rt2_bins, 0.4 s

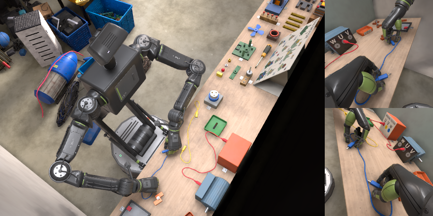R 416 -312 15, -10 9 -99, 73 68 -1, 11, tips 15 28 125, 15 65 125, 6 44 74, -10 40 66, -21 39 59. L 381 -117 15, -28 -29 -91, -75 66 2, 11, tips 15 -28 124, 15 -65 125, 7 -43 74, -10 -40 66, -21 -39 59. Base. Camera 794 -501 1492, -34 35 -87, 83 55 -10

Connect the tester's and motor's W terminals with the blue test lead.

0 128 128 127 128 128 128 248 128 133 128 128 124 128 128 128 128 128 128 128 128 128 128 127 128 129 128 128 128 246 128 124 128 128 131 128 128 128 128 128 128 128 128 128 128 128 128 128
